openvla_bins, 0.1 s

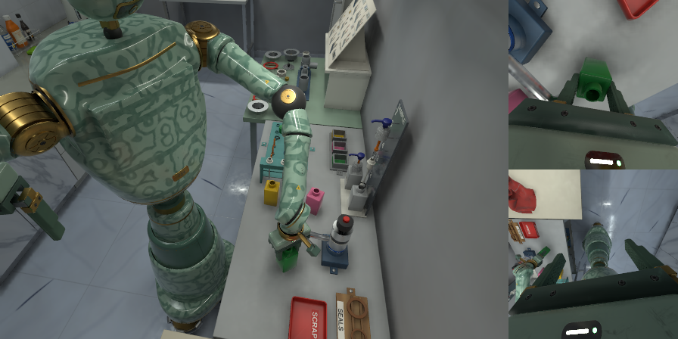R -347 92 415, 2 69 72, -100 7 -4, 110. L 101 250 877, 3 68 73, -89 35 -29, 50. Base. Camera 880, -1 -69 -72

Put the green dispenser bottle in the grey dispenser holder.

128 128 128 128 128 128 255 127 122 122 128 128 128 103 128 128 128
